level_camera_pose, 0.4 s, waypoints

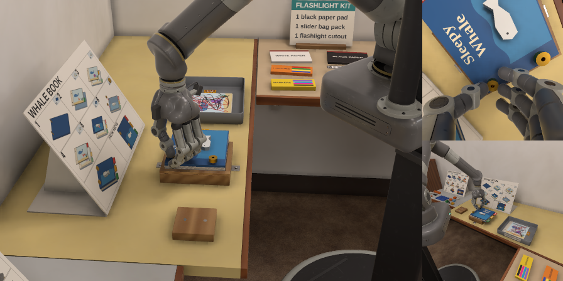R -94 726 1136, 0 100 0, 76 0 -65, 14, tips 0 -19 175, 30 17 177, 0 18 177, -30 17 177. Base. Camera 804, -1 52 85, 100 1 0
R477681534500600500576500435014t500500500i500500500m500500500r500500500 B500500500

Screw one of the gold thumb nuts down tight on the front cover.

R477682534500600500563500422001t500502500m500497499
